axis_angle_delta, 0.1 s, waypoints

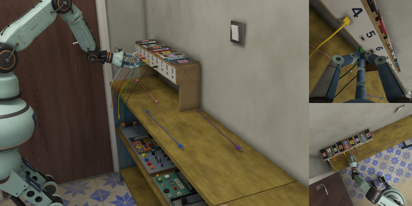R 665 155 943, 91 -28 -31, -12 -89 45, 0, tips 0 -8 146, 5 3 146, -7 5 147. Base. Camera -29 -1588 1460, 38 85 -37, 90 -43 -5

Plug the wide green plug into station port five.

position: 1.2 -0.1 -0.3; rotation: 0.39 -0.76 0.53 0.4; thumb: 0.0 0.9 -0.5; index: -1.0 -0.6 -0.7; middle: 1.2 -0.8 -0.8
base: 0.1 -0.1 0.0
